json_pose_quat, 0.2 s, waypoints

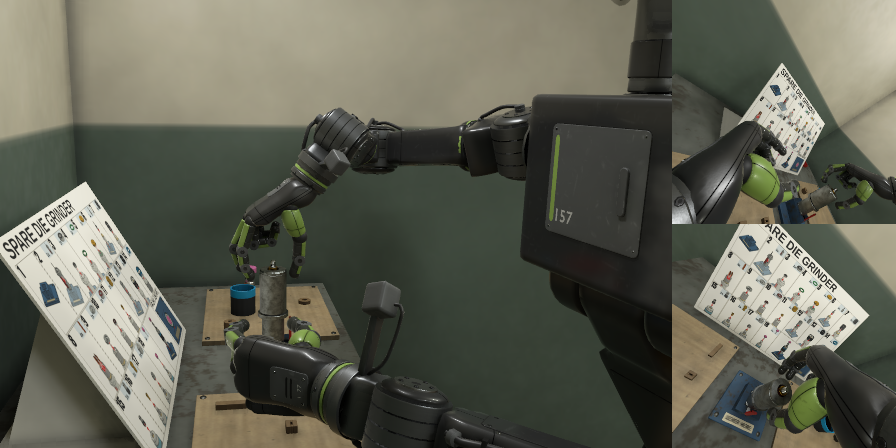R 437 -266 155, -2 0 -100, 98 -20 -2, 50, tips 15 14 125, 24 79 125, 6 79 126, -10 41 66, -21 39 59. L 499 -25 162, -18 -98 0, -98 18 0, 25, tips 15 -19 124, 15 -74 125, 7 -43 74, -10 -40 66, -21 -39 59. Base. Camera 651 617 415, -33 -92 -20, -94 33 2
{"right": {"position": [0.437, -0.266, 0.155], "rotation": [0.004, -0.776, -0.631, 0.008], "gripper": 0.050, "thumb": [0.015, 0.014, 0.125], "index": [0.024, 0.079, 0.125], "middle": [0.006, 0.079, 0.126], "ring": [-0.010, 0.041, 0.066], "little": [-0.021, 0.039, 0.059]}, "left": {"position": [0.499, -0.025, 0.162], "rotation": [0.545, 0.451, -0.543, 0.452], "gripper": 0.025, "thumb": [0.015, -0.019, 0.124], "index": [0.015, -0.074, 0.125], "middle": [0.007, -0.043, 0.074], "ring": [-0.010, -0.040, 0.066], "little": [-0.021, -0.039, 0.059]}, "base": [0.000, 0.000, 0.000]}

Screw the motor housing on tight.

{"right": {"position": [0.436, -0.268, 0.155], "rotation": [0.005, -0.623, -0.782, 0.006], "index": [0.024, 0.080, 0.125]}, "left": {"position": [0.498, -0.026, 0.162], "rotation": [0.545, 0.452, -0.543, 0.452], "gripper": 0.024, "index": [0.015, -0.075, 0.126]}}
